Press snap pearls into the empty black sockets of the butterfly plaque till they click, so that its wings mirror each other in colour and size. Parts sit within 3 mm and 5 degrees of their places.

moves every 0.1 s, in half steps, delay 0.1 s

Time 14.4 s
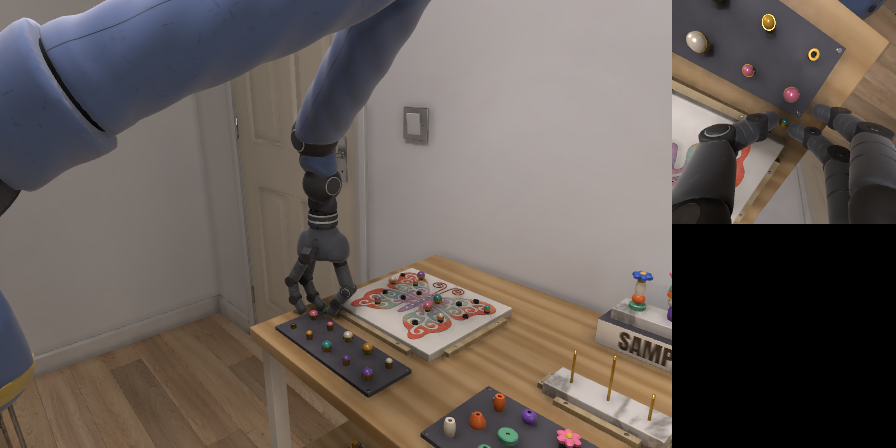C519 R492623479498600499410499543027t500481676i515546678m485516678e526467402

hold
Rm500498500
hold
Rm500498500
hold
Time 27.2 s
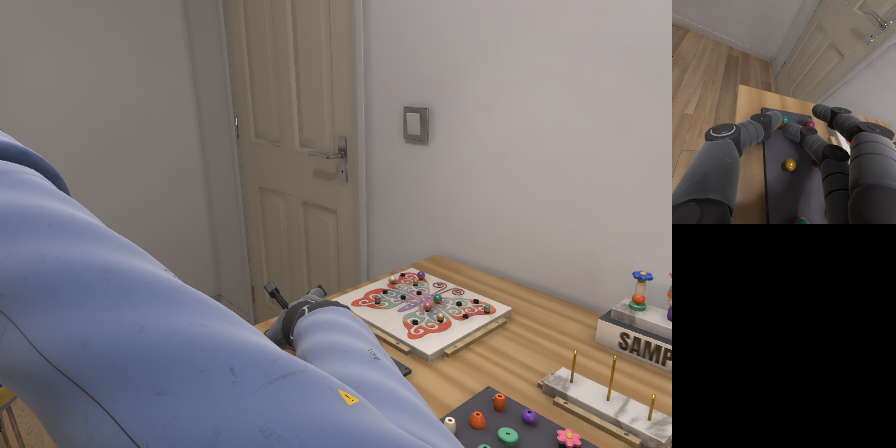C519 R477621460481545587580456540020t500486677i515546678m485511678e512555281

R498498497m500497499
hold
hold
Rt500501500
hold
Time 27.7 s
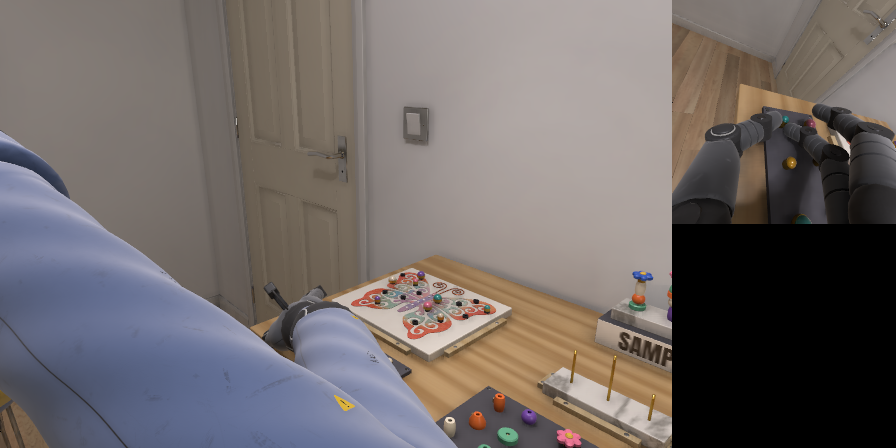C519 R477622460481545587580456540020t500486677i515546678m485511678e511555280

Rt500498500m500502500
hold
hold
Rt500498500m500502500
hold
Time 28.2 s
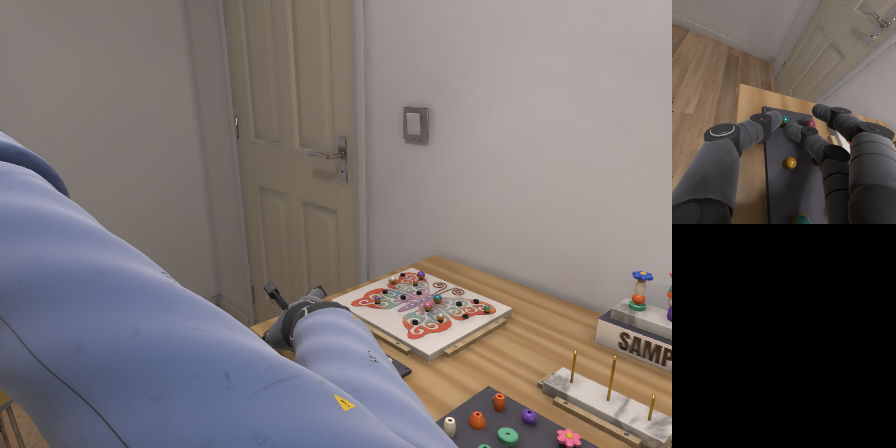C519 R477622460481545587580456540021t500486676i515546678m485513678e511555280

Rt500498500m500502500
Rt500498500m500502500
Rt500497500m500502500
Rt500496501m500502500
Rt500495501m500502500
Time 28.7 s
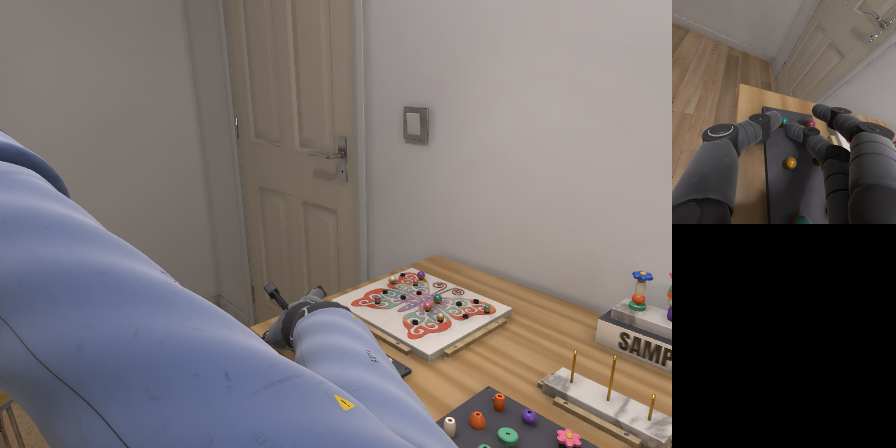C519 R477621460482545587580456540025t500484676i515546678m485516678e511555280

Rt500495502
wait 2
R497494500t500494503
R496488498
R496480498t500494502
R496472498t500499500
R496466498t500503499m500501500e481516484
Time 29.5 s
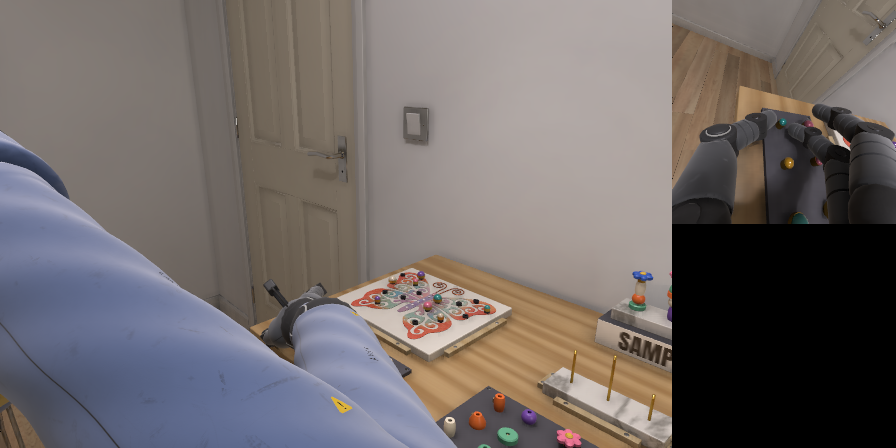C519 R477619459482545587580456540032t500478679i515546678m485517678e511555279

R496466501t500504498e474534479
R498476501e479528486
Rt500502499m500501500
hold
hold
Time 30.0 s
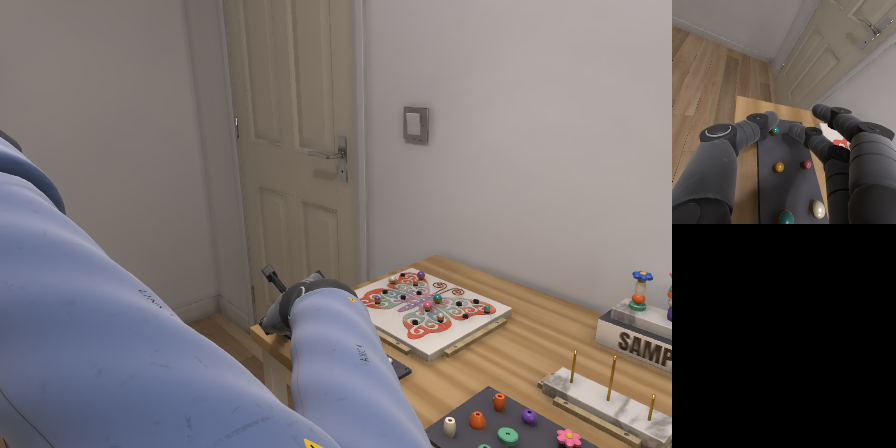C519 R477614459482545587580456540028t500482677i515546678m485518678e508559277

R497496500498496497500t500498500i500496500m500501500
R497496500497492492500i500488500
R498496501494488489500i500488500
R498496501493486490500i500488500
R498496501492482489500i500488500
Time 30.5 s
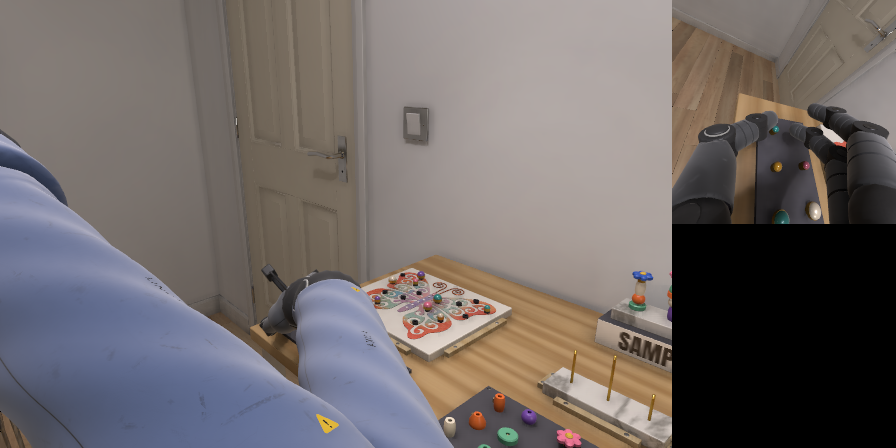C519 R477613459479548585576453545026t500480677i515538678m485519678e511555279

R497496502492480486500i500488500
R498494504491480484500i500487500
R498494504488478484500t500502499i500500499m500498499
R497494502487476482500t500506498i500500499m500496499
R498494501488476481500t500499500i500496500m500501500
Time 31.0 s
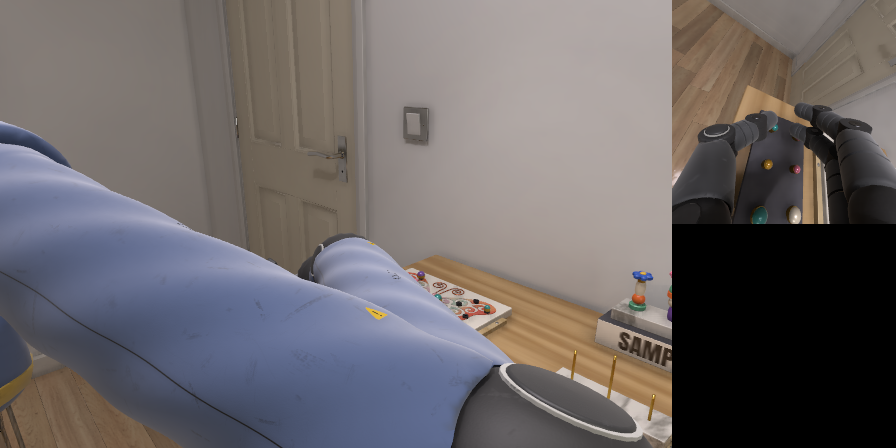C519 R477613460471559575559449563018t500481676i515524678m485518678e522541291

R498492501488476481500m500501500
R498494504488474481500t500497501
R498494504486472481500i500498500
R498494504484472479500
R497494502486472478500
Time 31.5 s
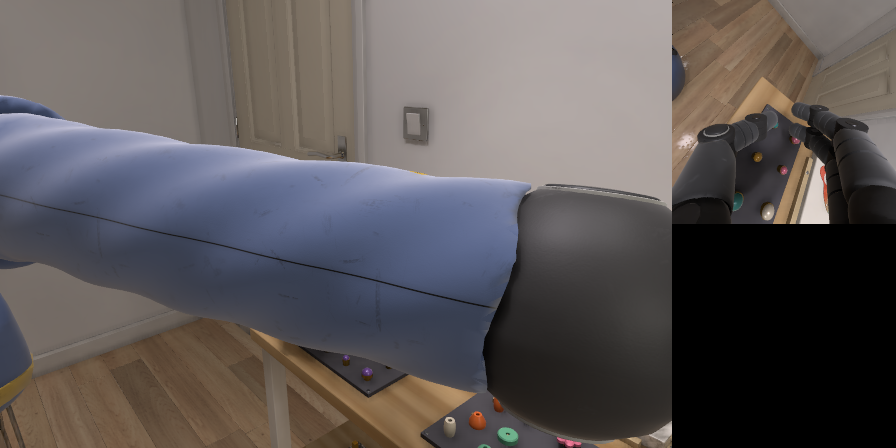C519 R477612460466572560533449580016t500480677i515519678m485518678e532522308

R495494504486472478500e527428577
R497492502486472478500
R497494502484472479500
R498492504486470478500
R496494505486470478500
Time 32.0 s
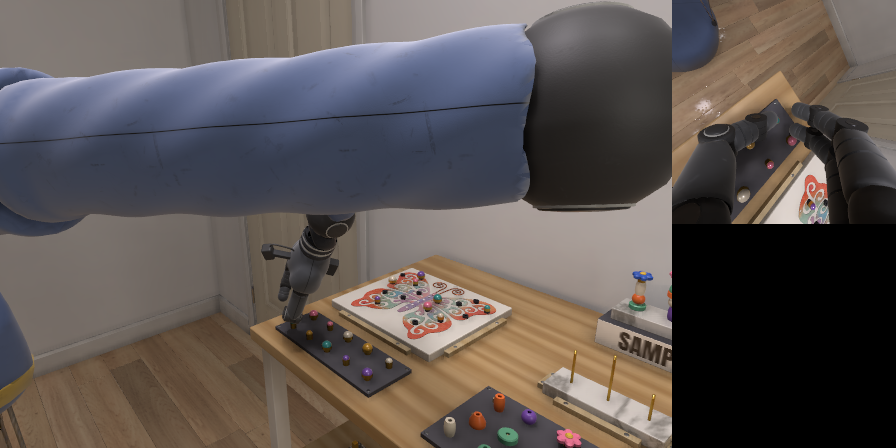C519 R477612461468585542501456590016t500480677i515519678m485518678e538502330

R495494504487472480500
R494496502486472481500
R496494501486472481500
R497494502487474480500
R495494504487476480500
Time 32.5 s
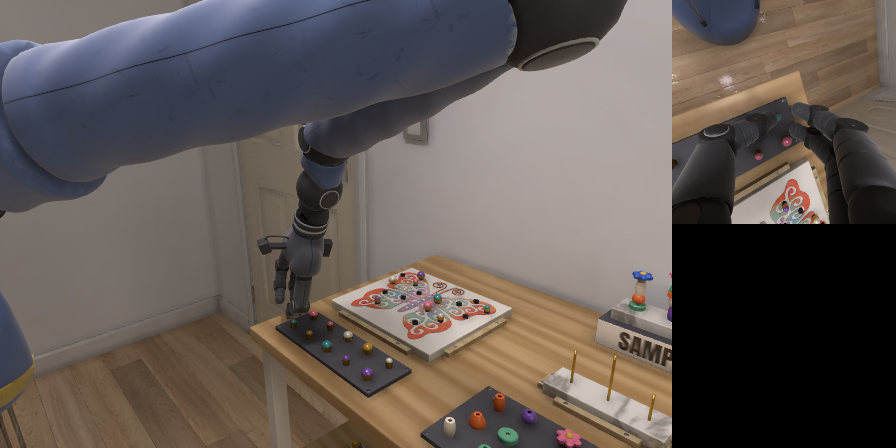C519 R476611461475593525473468591016t500480677i515519678m485518678e538486349

R495494504488476481500
R495494504490476483500
R496496501490478483500
R496496501488480484500
R497496502489480486500
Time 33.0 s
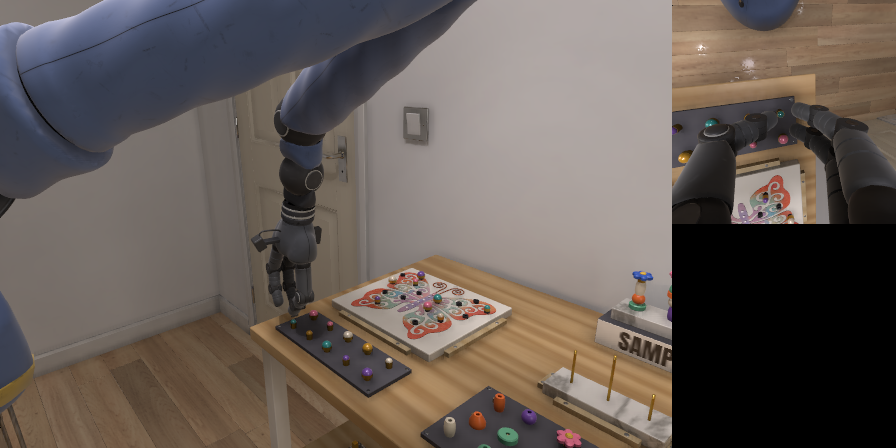C519 R476611462488599510448485584016t500480677i515519678m485518678e532469375

R497496502492482486500
R496496501493484488500
R496496498493486490500
R497496500494490492500
R497496500498494494500
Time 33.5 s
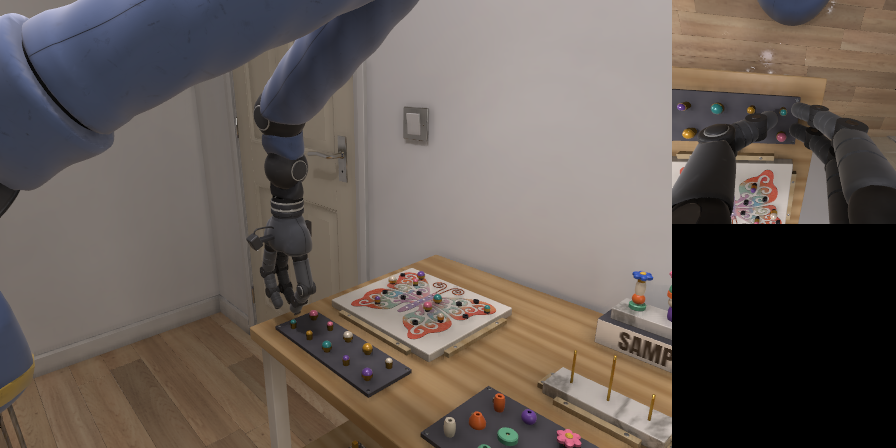C519 R476610462497600502436496577016t500480677i515519678m485518678e528462386

hold
hold
R497498500
hold
R496504501
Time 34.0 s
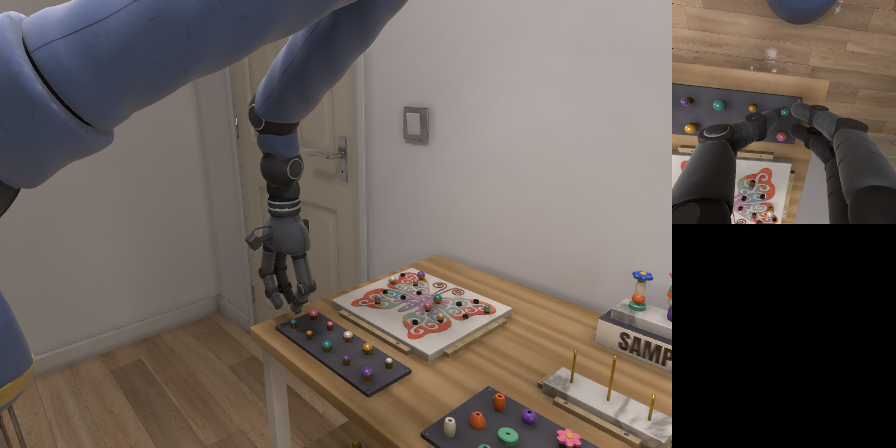C519 R476610462499600501434498575016t500480677i515519678m485518678e527461389

R494512499497500500500
R496516498
R497516500
R497516500
R497516500
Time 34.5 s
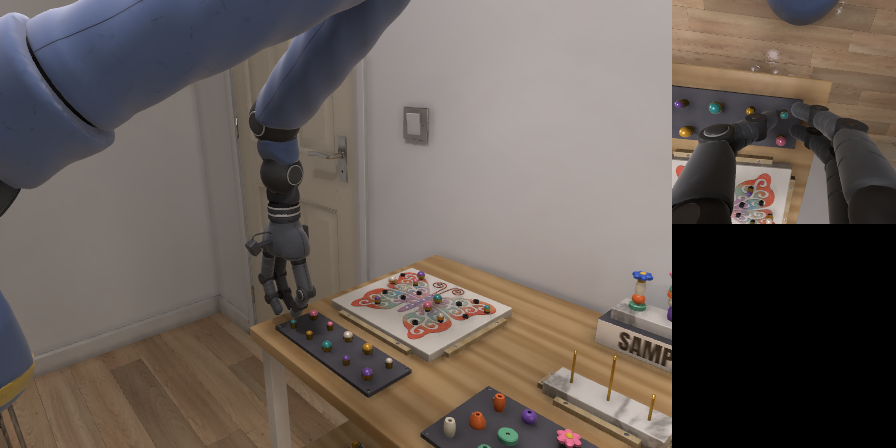C519 R476614462499600500434500575016t500480677i515519678m485518678e527463393

hold
hold
hold
R498498497
hold
